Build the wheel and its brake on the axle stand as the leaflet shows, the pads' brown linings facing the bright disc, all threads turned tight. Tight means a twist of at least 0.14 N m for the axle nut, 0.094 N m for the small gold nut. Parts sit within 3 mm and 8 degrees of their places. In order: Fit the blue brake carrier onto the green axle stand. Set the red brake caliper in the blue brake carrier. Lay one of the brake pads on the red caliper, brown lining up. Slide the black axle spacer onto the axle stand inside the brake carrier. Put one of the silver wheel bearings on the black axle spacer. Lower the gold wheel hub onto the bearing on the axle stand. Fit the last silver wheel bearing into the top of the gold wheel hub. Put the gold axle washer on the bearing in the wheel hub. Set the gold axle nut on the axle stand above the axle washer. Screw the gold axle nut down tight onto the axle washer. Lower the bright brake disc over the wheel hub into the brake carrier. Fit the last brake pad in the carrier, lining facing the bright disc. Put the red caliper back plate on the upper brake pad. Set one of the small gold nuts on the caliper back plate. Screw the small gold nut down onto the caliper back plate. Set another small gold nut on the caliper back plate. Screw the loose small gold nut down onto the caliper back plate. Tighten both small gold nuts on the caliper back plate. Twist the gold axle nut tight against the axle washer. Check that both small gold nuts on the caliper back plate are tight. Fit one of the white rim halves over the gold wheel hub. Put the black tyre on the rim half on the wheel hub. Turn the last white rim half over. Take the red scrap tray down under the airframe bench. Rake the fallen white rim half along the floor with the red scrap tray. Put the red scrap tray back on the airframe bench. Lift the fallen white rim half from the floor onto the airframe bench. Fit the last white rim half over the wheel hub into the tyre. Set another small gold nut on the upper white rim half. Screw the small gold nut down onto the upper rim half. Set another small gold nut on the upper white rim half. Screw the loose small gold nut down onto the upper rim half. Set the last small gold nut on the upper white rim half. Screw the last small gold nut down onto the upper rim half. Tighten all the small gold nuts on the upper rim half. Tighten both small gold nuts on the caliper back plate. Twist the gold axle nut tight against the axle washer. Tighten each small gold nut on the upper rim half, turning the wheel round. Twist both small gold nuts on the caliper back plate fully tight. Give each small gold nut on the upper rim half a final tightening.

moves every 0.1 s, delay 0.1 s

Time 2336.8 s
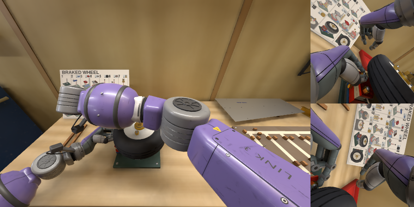C535 R461572348566564539437519575008t515531624i515563625m507543574r490541566e517536293 L463586325597517516516499401000t515464624i516443625m506456571r490459563e388572227 E500534

Lt501486495i502514494m500500497r500500497
Lt501484494i501517493m500500497r500500497
Lt503482493i500518492m500500497
Lt503478491i503522490m500500497r500499497
Lt503486495i502515494m500500497
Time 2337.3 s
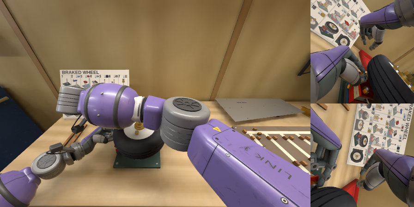C535 R461572348566564539437519575008t515531624i515563625m507543574r490541566e517536293 L463586325597517516516499401000t515465624i517443625m506456566r490459558e388572227 E500534

hold
Lt503484494i501516493m500499498r500499499
Lt503481493i502518493
Lt503478491i503521490r500499499
Lt503481493i503518493
Lt504478491i504521490
Lt503486495i501514494
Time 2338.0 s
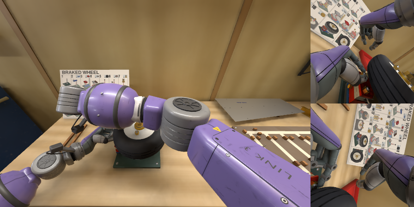C535 R461572348566564539437519575008t515531624i515563625m507543574r490541566e517536293 L463586325597517516516499401001t515465624i518443625m506455563r490457555e388572227 E500534

Lt501495499i502505499
Lt500501500i501500500
Lt500501500i501499500
Lt500501500i501498500
Lt500502500
Li500498500
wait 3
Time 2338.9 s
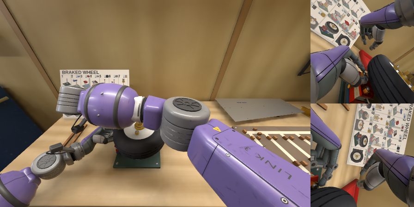C535 R461572348566564539437519575008t515531624i515563625m507543574r490541566e517536293 L463586325597517516516499401007t515468624i518438625m506455563r490457555e388572227 E500534

hold
L500500500498500500500
L500500500497499499500
L499500500496499499500
Li499499500m500501504r500501504
L500500500498500500500t500501500i498499500m500501506r500501505
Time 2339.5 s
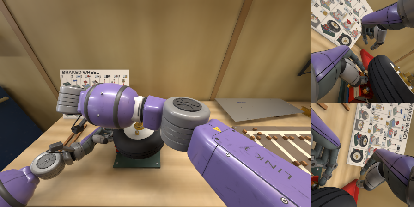C535 R461572348566564539437519575008t515531624i515563625m507543574r490541566e517536293 L462586325597517516517495402007t515469624i518438625m506455563r490457555e386570228 E500534

Li498499500m500500506r500501506
Li499499500m500500503r500501506
Lt500501500i499499500m500500502r500501505
Lm500500502
Lm500499503
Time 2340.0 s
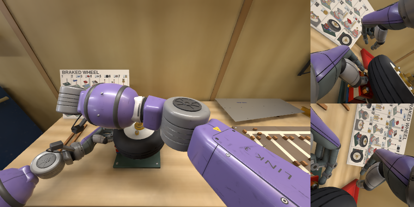C535 R461572348566564539437519575008t515531624i515563625m507543574r490541566e517536293 L462586325597517516517493402009t515470624i515436625m506456570r490459565e385568229 E500534

Lt500498500i500503500m500500504r500500501
Lt500496500i500505500
L500499500
Lt500497500i501505500
Lt500497500i501505500
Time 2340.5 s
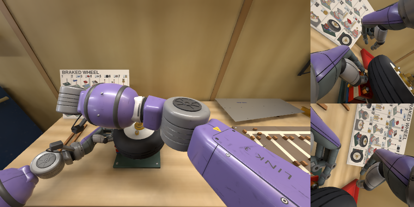C535 R461572348566564539437519575008t515531624i515563625m507543574r490541566e517536293 L462586325597517516517494402004t515467624i516440626m506456574r490459566e385568229 E500534

Li501504499
Lt501490497i501511496m500500498r500500498
Lt502483494i503517493m500500497r500500497
Lt502482493i503518492m500500497r500500497
Lt502481493i503520492m500500497r500500497
Lm500500497r500500497
Lm500500497r500500497
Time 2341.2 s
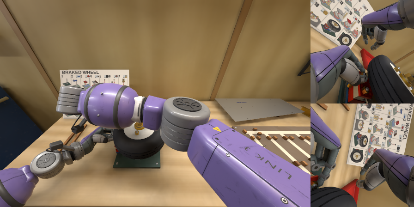C535 R461572348566564539437519575008t515531624i515563625m507543574r490541566e517536293 L462586325597517516517494402001t515465624i516443625m507456570r490459562e385568229 E500534

Lt503481493m500500497r500500497
hold
Lm500500497r500499497
hold
Lm500500497
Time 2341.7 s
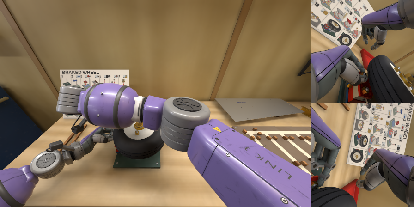C535 R461572348566564539437519575008t515531624i515563625m507543574r490541566e517536293 L462586325597517516517494402001t515465624i516443625m507456566r490459557e385568229 E500534

Lm500499498r500499499
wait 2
L500500500500502500500t504472488i505528486
L500500501500505500500t505467484i507533482e504506502
L500500502500509500500t505466483i507534481e506509505
L500500502500511500500
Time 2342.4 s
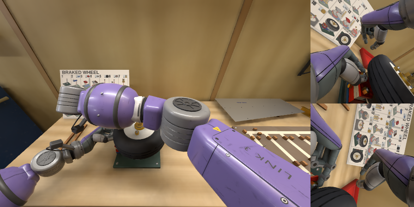C535 R461572348566564539437519575008t515531624i515563625m507543574r490541566e517536293 L462586326598517511512494401000t515464624i516443625m507455563r490457556e386569229 E500534

L500500501500509500500r500499500
L500500501500507500500
hold
hold
hold
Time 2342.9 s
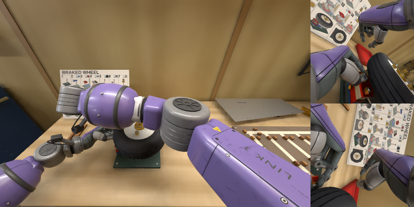C535 R461572348566564539437519575008t515531624i515563625m507543574r490541566e517536293 L463586326599517499500494400000t515464624i516443625m507455563r490457556e389573233 E500534

L500500500500503500500t506465482i508535480
L500500501500507500500
L500501502500511500500
L500501502500514500500
L500500502500513500500
L500500501500509500500
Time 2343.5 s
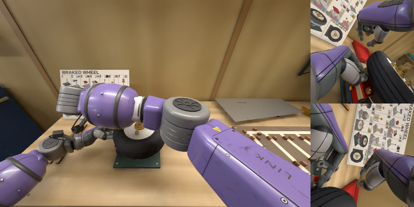C535 R461572348566564539437519575008t515531624i515563625m507543574r490541566e517536293 L462586326597517485486494401000t515464624i516443625m507455563r490457556e391575238 E500534

L500500500500505500500
L500500500
hold
hold
L500500500500503500500
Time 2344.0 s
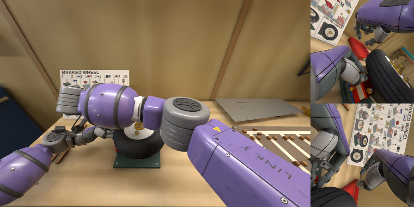C535 R461572348566564539437519575008t515531624i515563625m507543574r490541566e517536293 L462586326596517476477494403000t515464624i516443625m507455563r490457556e393576242 E500534

L500500501500507500500
L500500502500511500500
L501500502500513500500
L501500502500512500500
L500500501500510500500
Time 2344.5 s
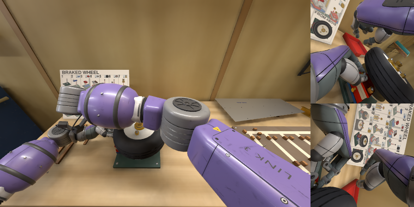C535 R461572348566564539437519575008t515531624i515563625m507543574r490541566e517536293 L463586326591517462462494408000t515464624i516443625m507455563r490457556e396577248 E500534

hold
L500500500
hold
hold
L500500500500504501500
L500500501500507500500
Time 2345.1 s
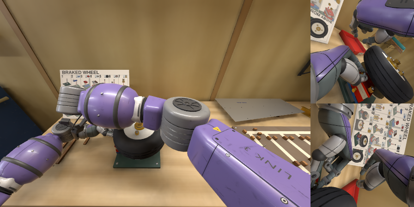C535 R461572348566564539437519575008t515531624i515563625m507543574r490541566e517536293 L463586326588517456456494410000t515464624i516443625m507455563r490457556e398577253 E500534

L501500501500511500500
L501500501500514500500
L501500501500513500500
L501499501500509500500
L501499500500505500500
